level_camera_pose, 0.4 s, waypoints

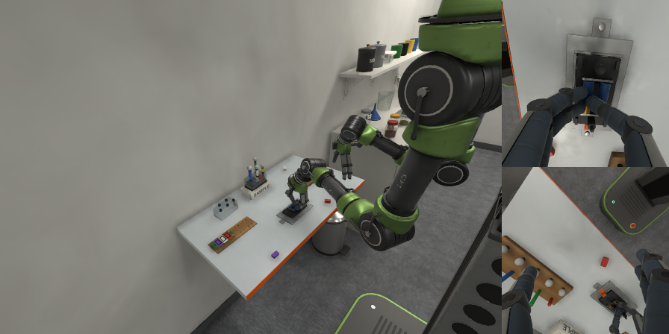R 358 607 948, 0 100 0, 8 0 -100, 126, tips 0 -75 146, 12 74 147, -12 74 147. L 145 718 839, 0 100 0, -70 0 72, 0, tips 0 9 143, 12 -6 146, -12 -6 147. Base. Camera 1611, -5 51 86, 100 9 0
R590652487500600500508500400126t500500500i500500500m500500500 L536679460500600500430500572000t500500500i500500500m500500500 B500500500

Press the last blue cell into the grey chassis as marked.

R589652487500600500508500400126t500501500i500499500m500499500 L534673459500600500428501570013t500513504i500490503m500491503
